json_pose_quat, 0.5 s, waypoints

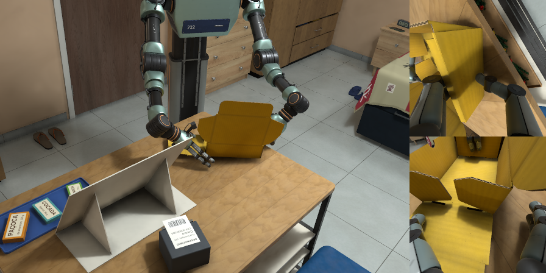R 612 -162 27, -1 79 -61, 100 2 1, 126, tips 0 -97 130, 12 92 136, -12 92 135. L 617 83 25, -1 -65 -76, 29 73 -62, 13, tips 0 5 137, 12 -26 148, -12 -25 147. Base. Camera 1809 -644 955, -77 31 -56, 33 94 7
{"right": {"position": [0.612, -0.162, 0.027], "rotation": [0.311, -0.629, -0.642, -0.310], "gripper": 0.126, "thumb": [0.000, -0.097, 0.130], "index": [0.012, 0.092, 0.136], "middle": [-0.012, 0.092, 0.135]}, "left": {"position": [0.617, 0.083, 0.025], "rotation": [0.045, 0.138, 0.928, -0.343], "gripper": 0.013, "thumb": [0.000, 0.005, 0.137], "index": [0.012, -0.026, 0.148], "middle": [-0.012, -0.025, 0.147]}, "base": [0.000, 0.000, 0.000]}

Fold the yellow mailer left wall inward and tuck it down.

{"right": {"position": [0.599, -0.194, 0.032], "rotation": [0.293, -0.626, -0.654, -0.309], "thumb": [0.000, -0.101, 0.126], "index": [0.012, 0.101, 0.129], "middle": [-0.012, 0.101, 0.129]}, "left": {"position": [0.614, 0.083, 0.027], "rotation": [0.041, 0.167, 0.943, -0.284], "gripper": 0.000, "thumb": [0.000, -0.010, 0.129], "index": [0.012, 0.004, 0.136], "middle": [-0.012, 0.003, 0.137]}}
